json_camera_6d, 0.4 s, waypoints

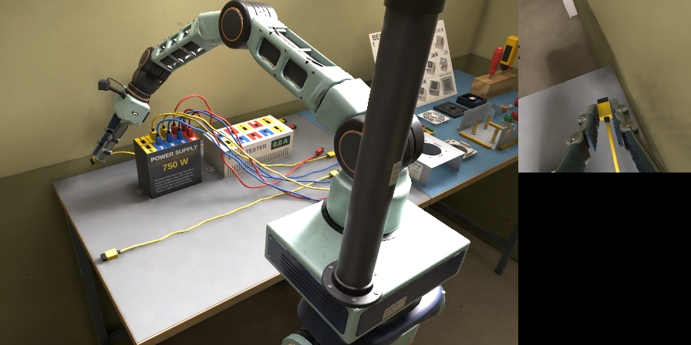R -423 -55 1199, -57 79 22, -46 -53 71, 20. Base. Camera 717, 4 -83 -55
{"arm": {"position": [-0.423, -0.055, 1.199], "rotation": [-0.679, -0.311, -0.665, -0.458, -0.528, 0.715], "gripper": 0.020}, "base": [0.000, 0.000, 0.000]}

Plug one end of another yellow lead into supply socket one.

{"arm": {"position": [-0.354, -0.132, 1.146], "rotation": [-0.846, 0.125, -0.518, -0.500, -0.526, 0.688], "gripper": 0.000}, "base": [0.000, 0.000, 0.000]}
